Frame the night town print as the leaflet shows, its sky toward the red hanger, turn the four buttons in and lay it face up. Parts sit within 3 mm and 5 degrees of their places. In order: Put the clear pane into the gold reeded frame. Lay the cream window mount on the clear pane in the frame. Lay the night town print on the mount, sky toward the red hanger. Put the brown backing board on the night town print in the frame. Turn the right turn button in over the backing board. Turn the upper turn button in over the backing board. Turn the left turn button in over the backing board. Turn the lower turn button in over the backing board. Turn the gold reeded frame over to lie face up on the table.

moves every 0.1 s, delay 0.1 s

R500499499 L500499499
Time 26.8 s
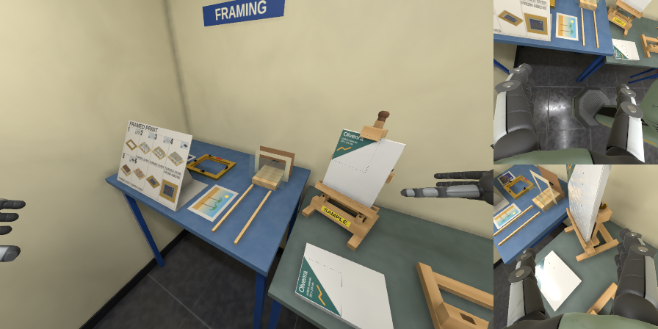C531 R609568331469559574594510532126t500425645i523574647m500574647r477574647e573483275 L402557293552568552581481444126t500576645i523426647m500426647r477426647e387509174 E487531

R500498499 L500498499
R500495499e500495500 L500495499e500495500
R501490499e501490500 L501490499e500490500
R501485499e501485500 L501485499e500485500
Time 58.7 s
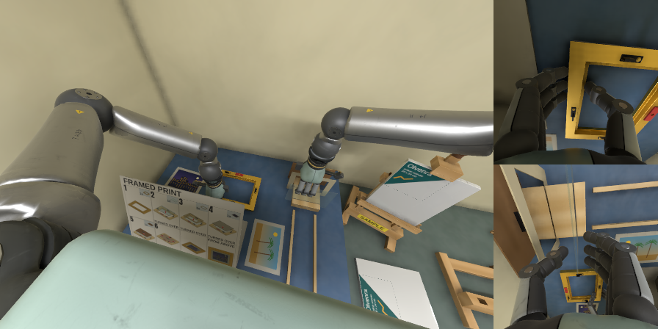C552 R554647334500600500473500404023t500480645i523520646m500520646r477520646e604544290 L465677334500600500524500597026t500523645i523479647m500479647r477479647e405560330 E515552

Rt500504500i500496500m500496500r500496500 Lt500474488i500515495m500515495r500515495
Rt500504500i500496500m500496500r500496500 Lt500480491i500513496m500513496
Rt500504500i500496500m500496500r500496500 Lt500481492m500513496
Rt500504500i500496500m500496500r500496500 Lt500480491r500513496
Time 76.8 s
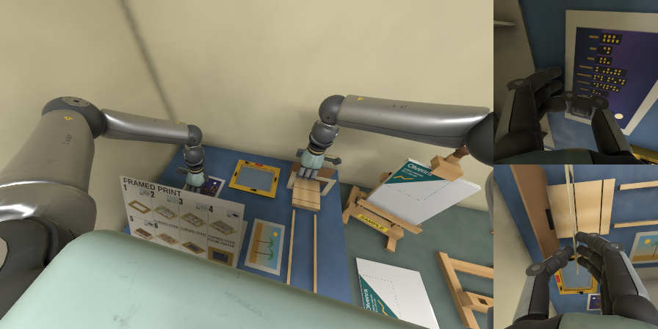C552 R558647349501600500473500404002t500488645i523508647m500508647r477508647e598547295 L440679343492597476531525592000t500473604i523470646m500470646r477470646e399563327 E515552

Rt500505498m500497499
Rt500514493i500493497m500493497r500491496
Rt500523487i500488494m500488494r500486493
Rt500525485i500486493m500486493r500485492
Ri500486493r500485493
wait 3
R500487499e498491500 L501502504
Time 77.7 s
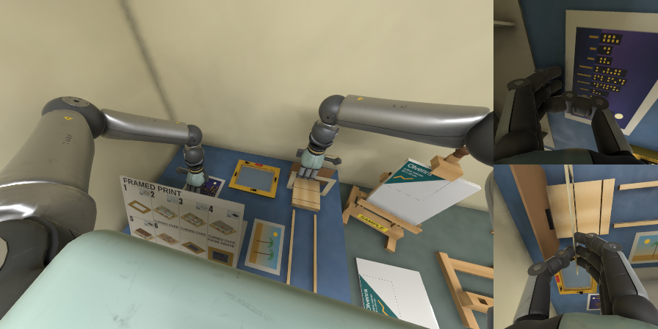C552 R558647349501600500473500404000t500492644i523505646m500506646r477506647e598547295 L440679343492597476531525592000t500473604i523470646m500470646r477470646e399563327 E515552

R499475499e499482498 L503502511
R495469496503500501500e500473495 L505502519502498499500
R487469492505499501500e502474493 L507501524503497499500t500500499i500504500
R474472487506498501500e500481495 L507501526504497499500i500505500
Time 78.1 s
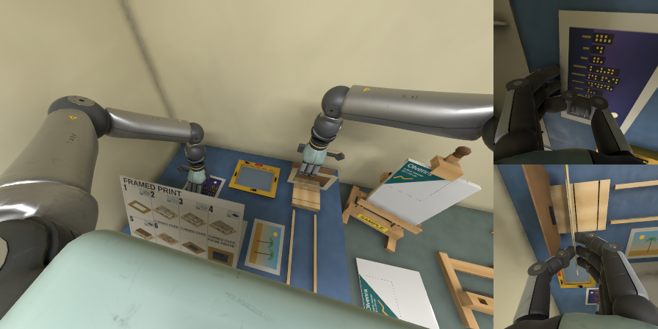C552 R556638348500600502473502404000t500492644i523505646m500506646r477506647e599539293 L441679348492597476529525592000t500473603i523467647m500469646r477469646e401563329 E515552

R461476483507498501500 L507501527504497499500t500501500
R454480483507497500500 L507501528504497498500i500506499e516499507
R451484486507496500500 L507502528504498498500t500501498e517501507
R449489490507496500500 L506502527504498499500i500507499
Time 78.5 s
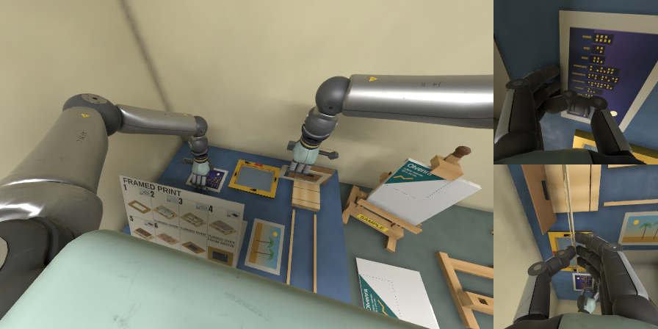C552 R541627343499599512476511404000t500492644i523505646m500506646r477506647e596532293 L444679359494598480525521594000t500474603i523466647m500470646r477469646e407563331 E515552

R448494494508495500500 L506502527504498499500
R450503501510494499500 L505502526504499499500i500505500
R453513509512492498500 L504502525504500499500i500504500r500502500
R463524517512491496500 L503502524504501499500m500502500
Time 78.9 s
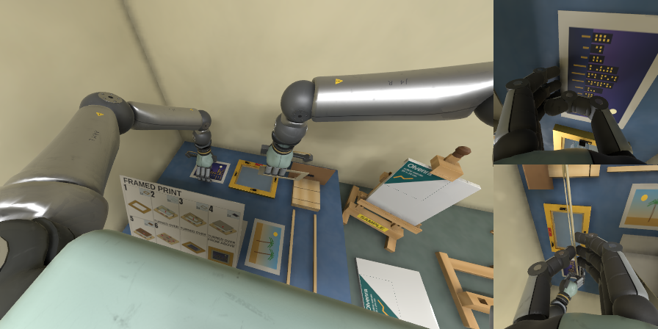C552 R519625341499597524484524404000t500492644i523505646m500506646r477506647e583530299 L447679371496598483523517596000t500474600i523468647m500469646r477469646e414564334 E515552

R474531522512491496500 L503502524504500499500t500500501
R485529520510492497500 L504502524504500499500t500499502r500502500
R494523515508494497500 L504502524504501499500
R499512508 L504502522504501499500
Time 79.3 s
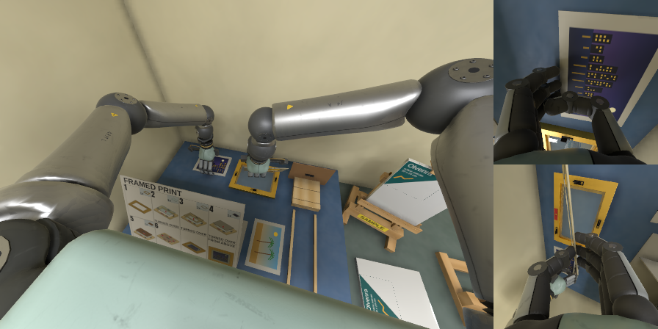C552 R506636350500592540498540408000t500492644i523505646m500506646r477506647e569537304 L449678381496599487523514596000t500474601i523467647m500470646r477469646e422565335 E515552

R500504502502499500500 L504501518504501499500
L501492507505500498500
R501499498 L499481497506500498500t500500499
L498473493509500498500
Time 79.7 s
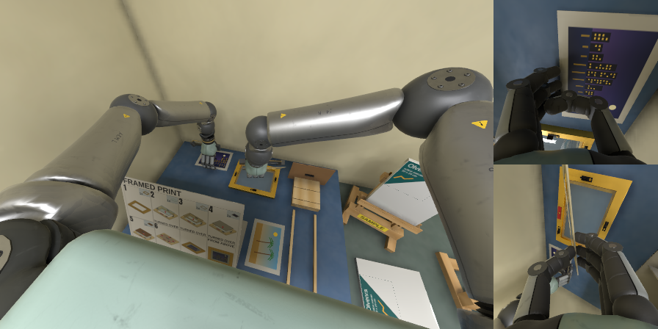C552 R505640352501590544501544410000t500492644i523505646m500506646r477506647e567540305 L450678388497599490524510596000t500474602i523468647m500470646r477470646e425565336 E515552

L500473493510500498500
L501482495507500498500
Lt500500501
hold
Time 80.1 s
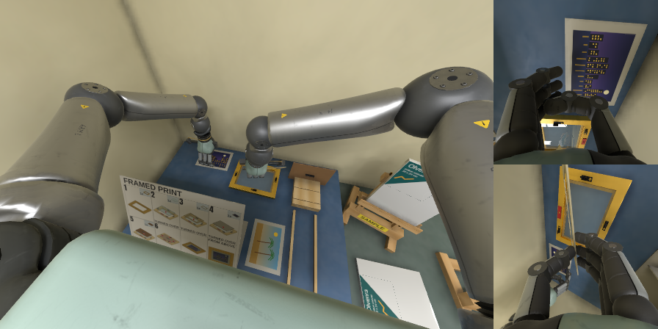C552 R506639352501590544501544410000t500492644i523505646m500506646r477506647e568539305 L449668387500600503524497597000t500474601i523471647m500471646r477471646e411558333 E515552

Lt500500502
Lt500500502
Lt500500502
Lt500500502
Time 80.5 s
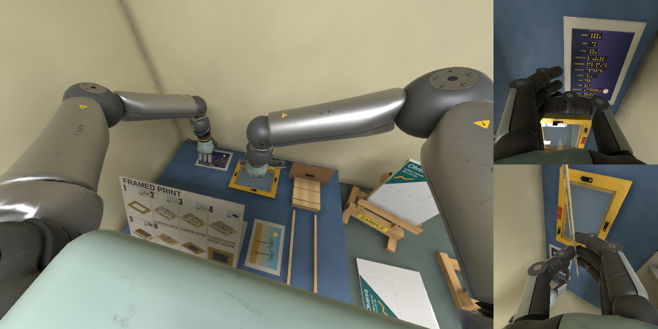C552 R505640352500590544501544410000t500492644i523505646m500506646r477506647e567539304 L449668386501600503524497597000t500473603i523471647m500471646r477471646e410558332 E515552

hold
Lt500502507i500496501m500498501r500496501
Lt500519528i500483502m500487503r500483502
Rt500523487i500485493m500486493r500485492 Lt500555544i500458500m500471503r500457500
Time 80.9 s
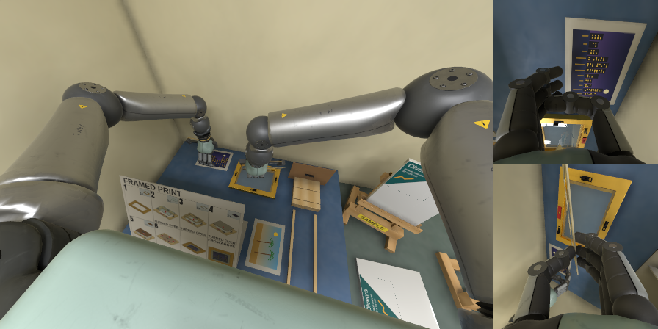C552 R505640352500590544501544410000t500492644i523505646m500506646r477506647e568539305 L449668386501600503524497597000t500473606i523471647m500471646r477470646e410558332 E515552

Lt500586536i500439487m500463500r500444491
Lt500582517i500446481m500468497r500452485
Li500472486r500468483
Lt500532493i500487491r500482487
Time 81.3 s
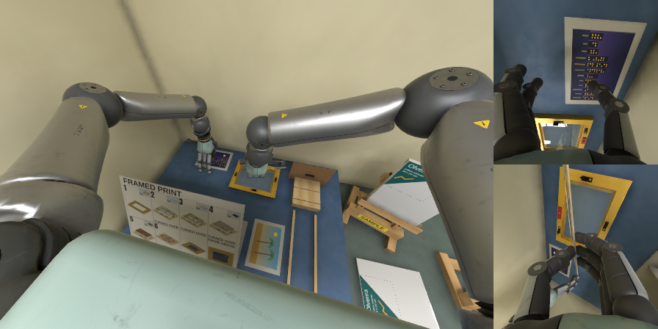C552 R505640352500590544501544410000t500492644i523506647m500506646r477505646e568539304 L449668386501600503524497597091t500543652i523412640m500434649r477415642e410558332 E515552

Li500494495r500491493
Lt500509497i500495496
R497505498501499500500 Lr500498498
R490516497503499500500 Lr500499499
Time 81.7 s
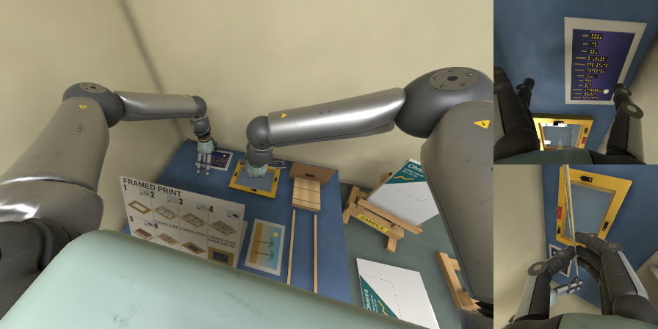C552 R505640352500590544501544410000t500492644i523506647m500506646r477505646e568539305 L449668386501600503524497597126t500573646i523398630m500426647r477398630e410558332 E515552

R487524497505499501500
R490525497506499501500
R496520497506500500500
R501515497505500500500
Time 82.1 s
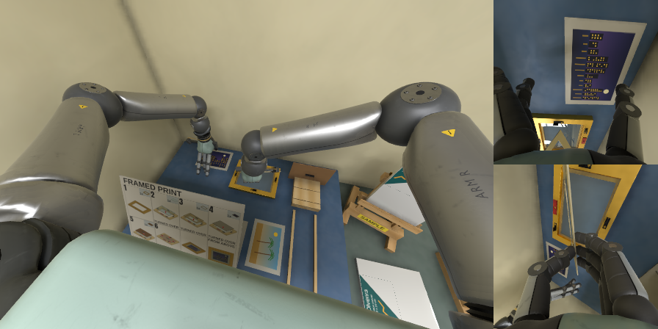C552 R501647352499588548502548412000t500492644i523506647m500506646r477505646e563546306 L449668386501600503524497597126t500576645i523397629m500426647r477398629e410558332 E515552

R500509501504503501500
R497505506503508500500
R493503510503512500500
R491501511502514500500 L500499499
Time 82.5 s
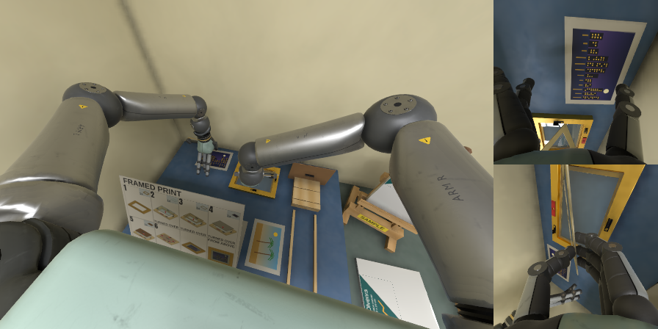C552 R500654353502584555497555416000t500492644i523505646m500506646r477505646e559551307 L449668386500600503524497597126t500576645i523397629m500426647r477398629e410558332 E515552

R492500512502515499500
R493501511502514499500
R496500510501510500500
R500499508500505500500
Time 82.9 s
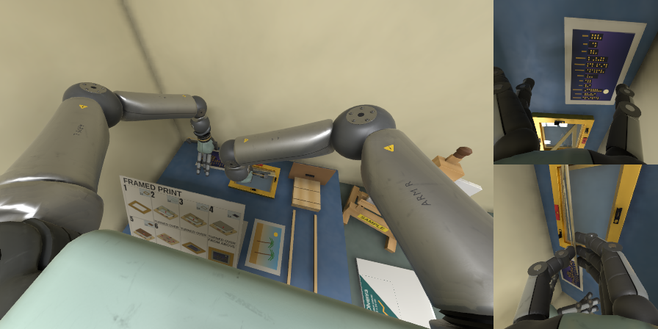C552 R497654359515582555480557420000t500492644i523505646m500506646r477505646e547556307 L450668386501600503524497597126t500576645i523397629m500426647r477398629e411558332 E515552

R502499505
hold
hold
R501499499
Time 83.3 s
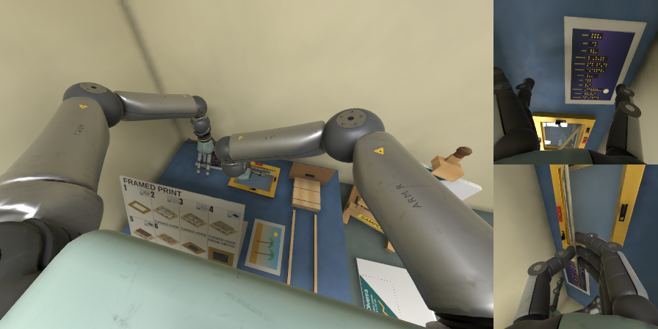C552 R497655361517582554477557421000t500492644i523505646m500506646r477505646e545557306 L450668386501600503524497597126t500576645i523397629m500426647r477398629e411558332 E515552

hold
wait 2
R501499499501501501500t500512495i500492497m500493497r500492497 Lt500496500m500503500
R500499499500502501500t500501500i500499500m500499500r500499500 Lt500493500m500507500
R500500498t500499500i500501500m500501500r500501500 Lt500490500m500510500
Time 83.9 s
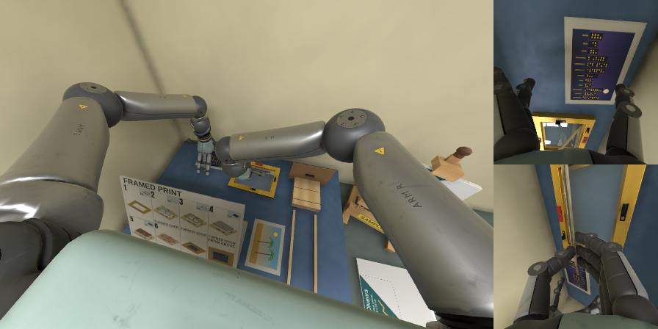C552 R497654361517582555476557422000t500491644i523506647m500506646r477506647e545557307 L450668386501600503524497597126t500573646i523397629m500428647r477398629e411558332 E515552

R501500498499501501500 Lt500490499m500510499
R501501498498501501500t500500499i500501499m500501499r500500499 Lt500491499m500510499
R501503498497500501500t500499499r500501499 Lt500493499m500510500
R501504498496500501500t500495499i500505499m500505499r500505499 Lt500494499m500510500
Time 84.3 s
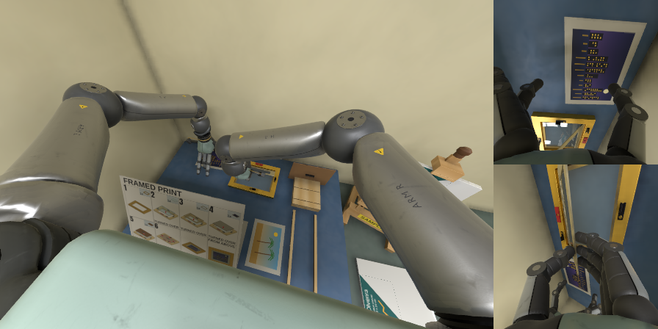C552 R497655361517583552474555421000t500490644i523508647m500508646r477508647e545557307 L450668386501600503524497597102t500562645i523397629m500442646r477398629e411558332 E515552

R501504498495500501500t500489500i500510500m500509500r500511499 Lt500494500m500511500
R501505498495500502500t500487500i500512500m500512500r500512500 Lt500493500m500511498
R500506498495500502500t500487501i500513501m500512501r500512501 Lt500492500m500511494
R500507498495500502500t500488501i500512501m500512501r500511501 Lt500491500m500511489
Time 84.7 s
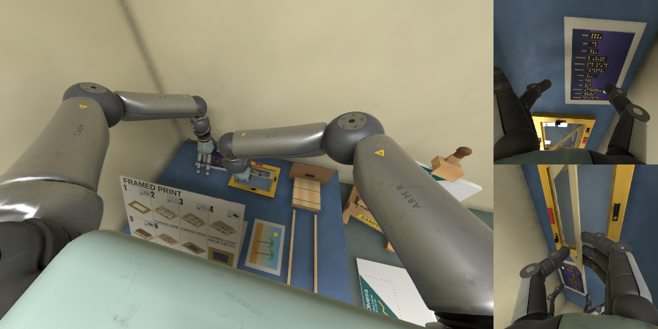C552 R497658361515587546473549417020t500480644i523517646m500518646r477518646e546559307 L450668386501600503524497597082t500555645i523397629m500455645r477398629e411558332 E515552

R500507498495500502500t500488501i500512500m500512500r500511500 Lt500491499m500511486
R501508499494500502500t500488501i500512500m500512500r500512500 Lt500491496m500504493
R501508499494500502500t500487500i500512500m500512500r500512500 Lt500491492m500503495
R501508500495500502500i500509500m500509500r500509500 Lt500491490m500501498
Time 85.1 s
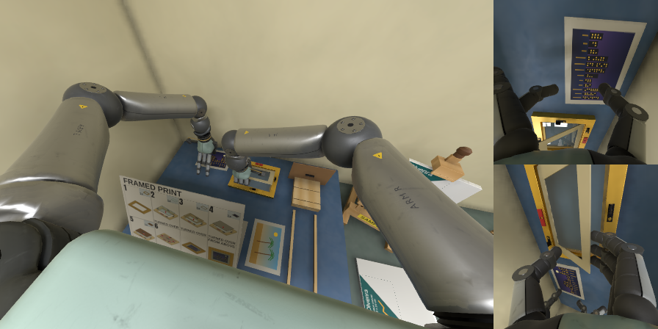C552 R497662361513591538472541413048t500466645i523532647m500532647r477532647e546561306 L450668386501600503524497597060t500545643i523397629m500467633r477398629e411558332 E515552

R501508500495500502500t500495500
R502508500495500502500 Lt500496494
R502508501495500502500t500499500 Lt500497495
R502507501495500502500 Lt500498495
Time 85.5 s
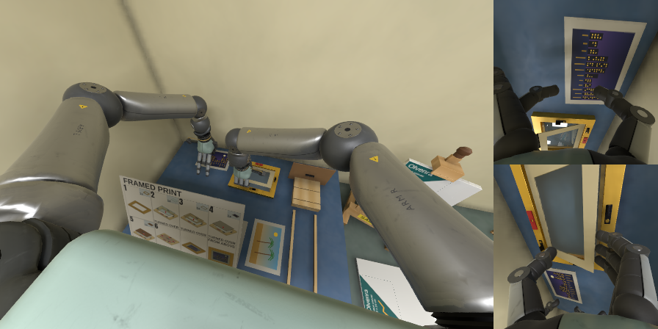C552 R497666361510594531470533410061t500460645i523539647m500539647r477538647e546564306 L450668386501600503524497597049t500536633i523397629m500468631r477398629e411558332 E515552

R501506501496500501500 Lt500500502i500501500m500503499r500501501
R501505501497500501500 Lt500502502i500500499m500499500r500500499
R501504501497500501500 Lt500500501i500499499m500501500r500500499
Lt500499497m500499500r500499499
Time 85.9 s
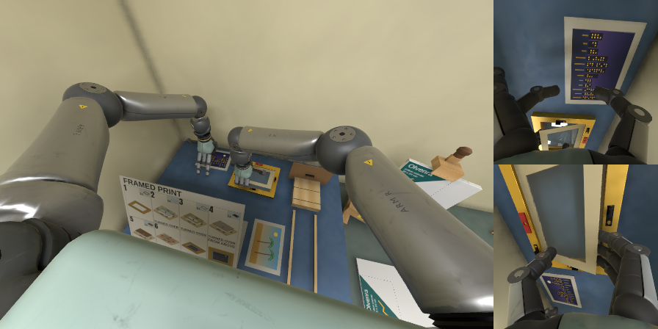C552 R497669362508596525470527408062t500459645i523539647m500539647r477539647e545566306 L450668386501600503524497597049t500535632i523398629m500469630r477399630e411558332 E515552

Lm500499500
R500498496 Lt500499498
R500498493
R499498492
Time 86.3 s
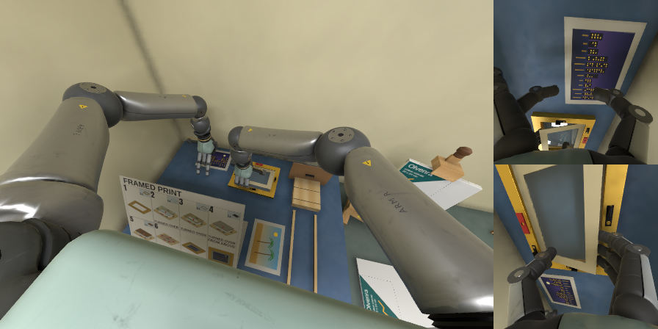C552 R497669362508597524470526408062t500459645i523539647m500539647r477539647e544567306 L450668386501600503524497597048t500534629i523397629m500468630r477397629e411558332 E515552

R499496492
R500484493499501502500
R504472493497504504500
R512472493494511511500
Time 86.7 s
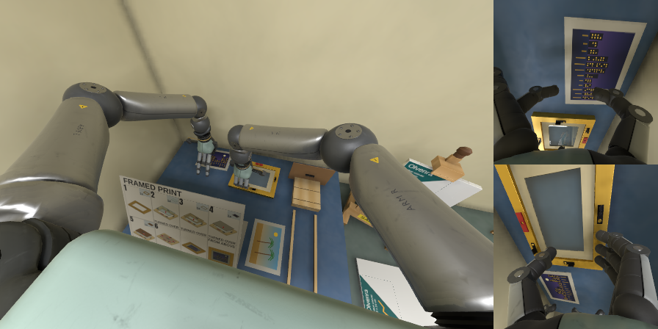C552 R496665359507597523468524408062t500459645i523539647m500539647r477539647e547565306 L450668386501600503524497597048t500534629i523397629m500468630r477397629e411558332 E515552

R522478491491518517500
R534482488491521521500
R542483485494523521500e582506483
R548483483497525520500
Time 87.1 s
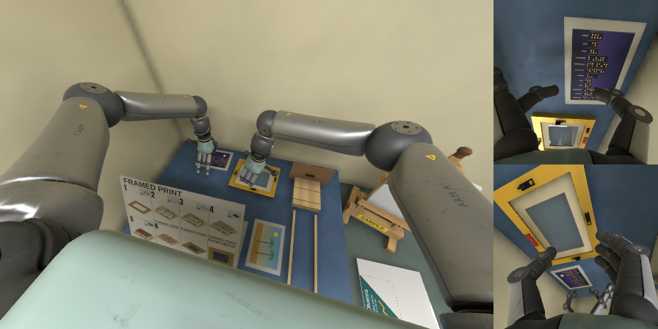C552 R507656354486598514441503419062t500459645i523539647m500539647r477539647e569563305 L450668386501600503524497597048t500534629i523397629m500468630r477397629e411558332 E515552

R550483482499525519500
R550485483501526517500
R549485486502527515500
R546486489503528514500
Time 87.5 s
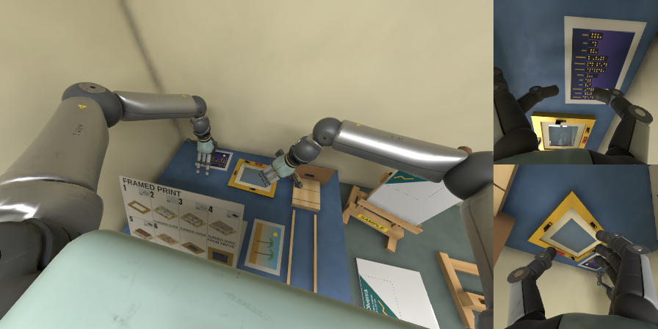C552 R527649348467592523417484447062t500459645i523539647m500539647r477539647e604567290 L449668386501600503524497597048t500534629i523397629m500468630r477397629e410557332 E515552

R543488492503529512500e543505453
R539489494503529510500
R535489496502529509500
R530490497502530508500
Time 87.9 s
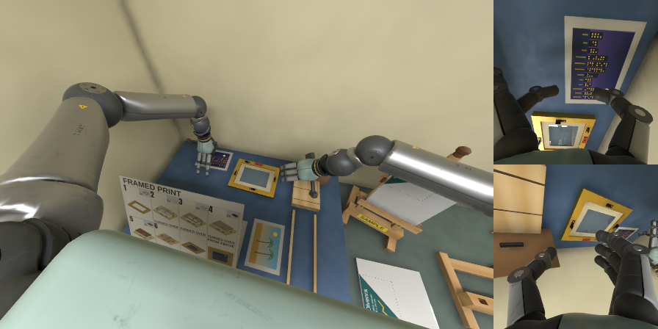C552 R545643345466584543406470486062t500459645i523539647m500539647r477539647e624570269 L449668387501600503524497597048t500534629i523397629m500468630r477397629e410558332 E515552

R526489500501531508500
R522490501500531507500
R519490502499530506500
R516491503498530506500e495495510
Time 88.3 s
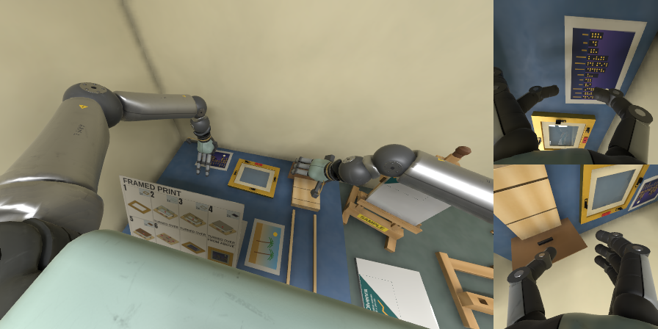C552 R556639346481580556413459529062t500459645i523539647m500539647r477539647e629571260 L449668387501600503524497597048t500534629i523397629m500468630r477397629e410558333 E515552

R513491504497531506500
R511491505496531507500
R509491505495531508500
R507491505494530508500e481484530
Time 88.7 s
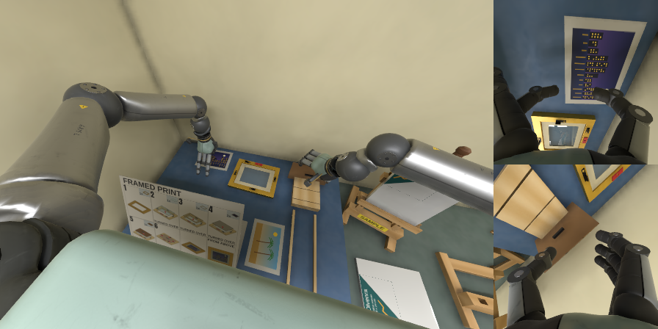C552 R563635348498582557440453565062t500459645i523539647m500539647r477539647e627569265 L449668387501600503524497597048t500534629i523397629m500468630r477397629e410558332 E515552

R505492505493530509500e482472530
R504492505492529510500e482464527
R504492504492529510500e482464523 L500497498e503498501
R504491504492529511500e482466519 L499487497498500499500
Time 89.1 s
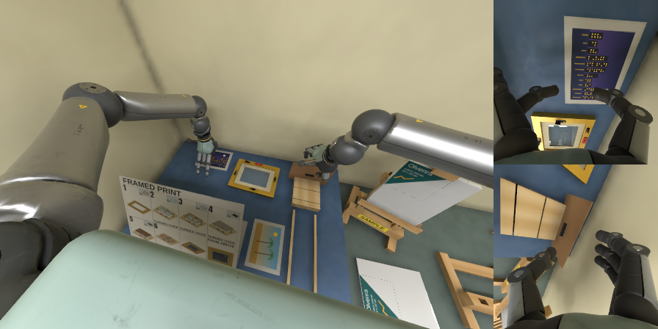C552 R565632350509588547481456588062t500459645i523539647m500539647r477539647e619558277 L449667386500600503524497597048t500534629i523397629m500468630r477397629e410557332 E515552

R503491504493527512500e485468513 L499480498497500499500
R503494502494521510500e489477508 L498496496500499500500
R502495502496515508500e493490505 L500513495503499501500
R501497501498509504500e496496503 L500513496
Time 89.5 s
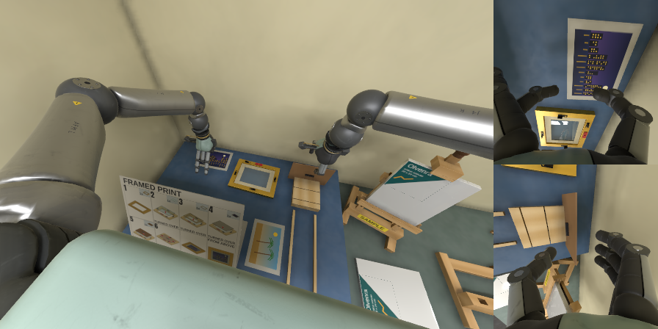C552 R567629352510593534520464591062t500459645i523539647m500539647r477539647e614545282 L449665386501600502523498597048t500534629i523397629m500468630r477397629e409555332 E515552

L500504499
hold
hold
hold
Lt500489504
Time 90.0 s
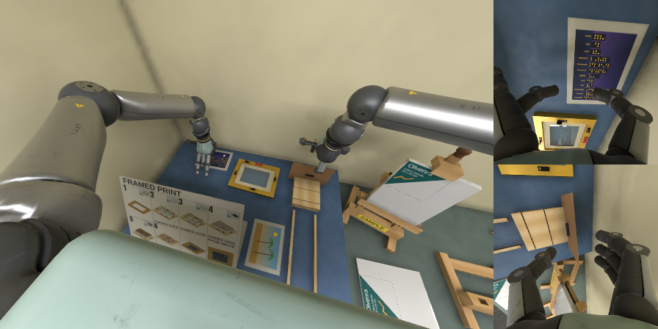C552 R567629352510594533526466590062t500459645i523539647m500539647r477539647e613544283 L449667385501600503523497597048t500534629i523397629m500468630r477397629e409557332 E515552

Lt500489505
Lt500486503
Lt500479494
Lt500479493
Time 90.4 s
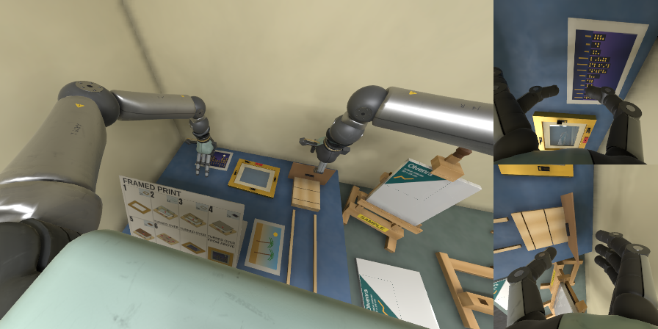C552 R567629352510594533525466590062t500459645i523539647m500539647r477539647e613544283 L449667385501600503523497597036t500522633i523397629m500468630r477397629e409557332 E515552

Lt500480491
Lt500481490
Lt500482489
Lt500484490
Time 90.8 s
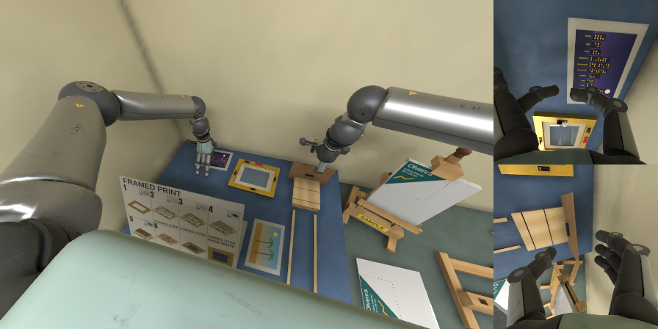C552 R567629352510594533525466590062t500459645i523539647m500539647r477539647e613544283 L449667385501600503523497597015t500501625i523397629m500468630r477397629e409557332 E515552

Lt500485491
Lt500488493
Lt500492496
L500501499t500495499
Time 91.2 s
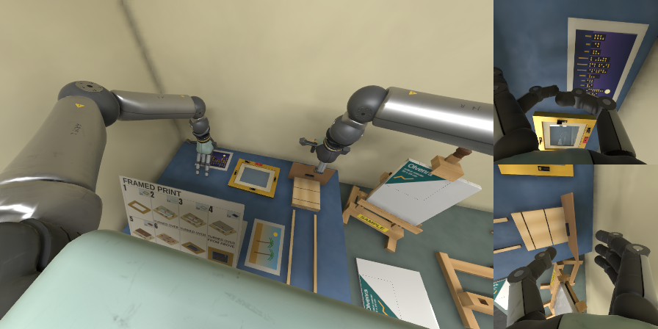C552 R567629352510594533525466590062t500459645i523539647m500539647r477539647e613544283 L449667385501600503523497597000t500482614i523397629m500468630r477397629e409557332 E515552

L501509500498500500500
L501518501496500501500t500499501
L501523503495500501500t500499501
L501523503496500501500t500500501
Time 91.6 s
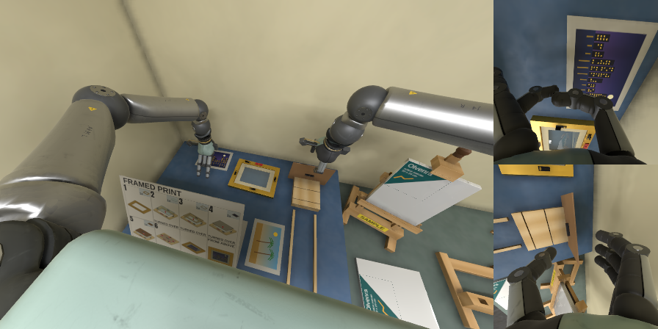C552 R567629352510594533525466590062t500459645i523539647m500539647r477539647e613544283 L449673386500600499523501597000t500479614i523397629m500468630r477397629e413560333 E515552

L501518501498500501500t500500501
L500513499499500501500
L499510499
L500509498
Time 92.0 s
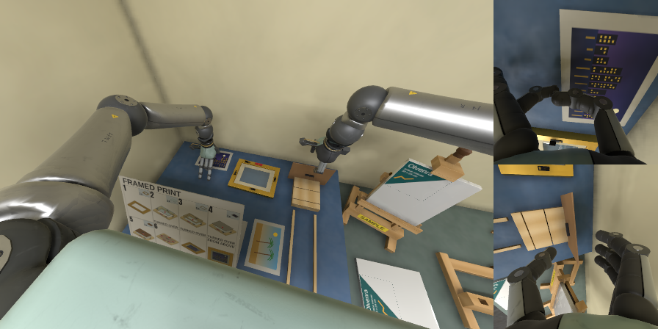C552 R566629352510594533525466590062t500459645i523539647m500539647r477539647e613544282 L449680387499600495523505597000t500479615i523397629m500468630r477397629e420566334 E515552

L500505498
hold
hold
L502502507
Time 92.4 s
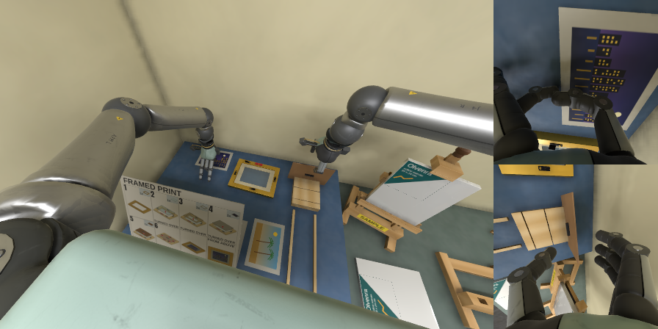C552 R567629353510594533525466590062t500459645i523539647m500539647r477539647e613544283 L449682387499600495523505597000t500479615i523397629m500468628r477397629e422568335 E515552

L504501514
L505501517
L504502516501501500500
L503502512
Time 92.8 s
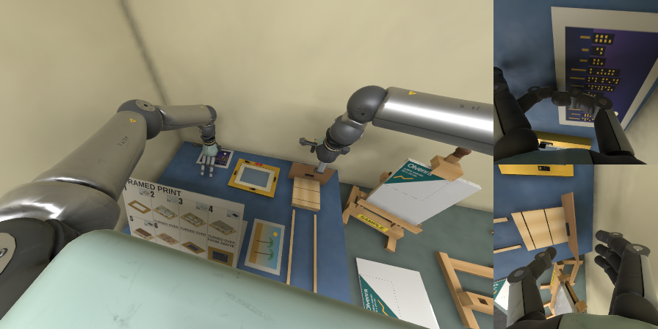C552 R567629353510594533525466590062t500459645i523539647m500539647r477539647e613544283 L450682393499600495523505597000t500479615i523397629m500467629r477397629e428570336 E515552

L502502509
L502502508
L502502507
hold
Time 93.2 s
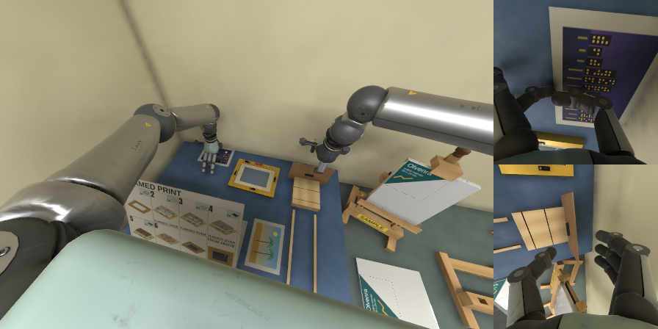C552 R567629353510594533525466590062t500459645i523539647m500539647r477539647e613544283 L451682397498600495524506597000t500479615i523397629m500462629r477397629e436572336 E515552

hold
hold
L500503501501500499500
hold
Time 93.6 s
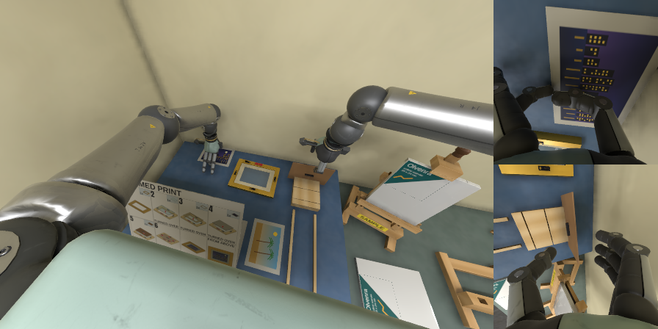C552 R567629353510594533525466590062t500459645i523539647m500539647r477539647e613544284 L452682398498600495524506597001t500479615i523397629m500461630r477397629e438573336 E515552

hold
L501499501
L501495501
L500491501503500499500
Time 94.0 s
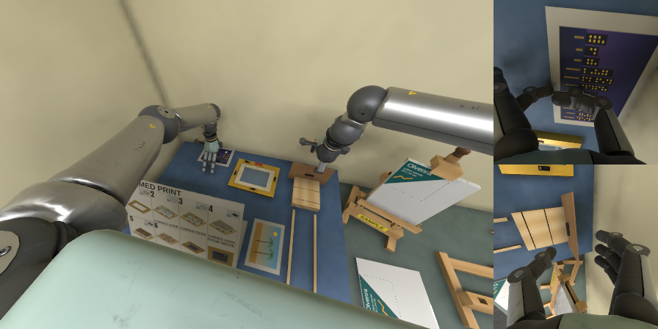C552 R567629353510594533525466590062t500459645i523539647m500539647r477539647e613544283 L452681398499600494524506597001t500479615i523397629m500460631r477397629e438573336 E515552

L500486501505500499500
L500480501509500498500
L500478501513500497500
L501478502514500496500
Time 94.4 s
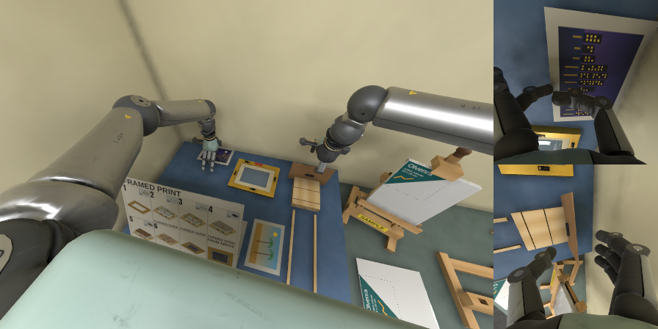C552 R566629352510594533525466590062t500459645i523539647m500539647r477539647e613544283 L451676398501600504524496597002t500479615i523397629m500459632r477397629e427567336 E515552

L501482503512500497500
L501489503507500498500
L502495502503500499500
hold
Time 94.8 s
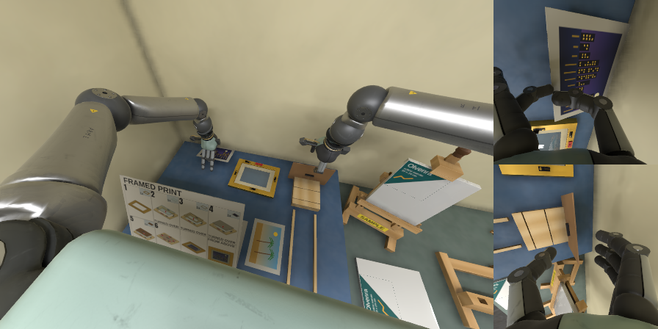C552 R567629353510594533525466590062t500459645i523539647m500539647r477539647e613544283 L452671399504599516524483596001t500479615i523397629m500460632r477397629e413561334 E515552

hold
hold
Lt500504506i500505504r500505504
Lt500517518i500513510r500514511
Lt500517517i500514511r500514510
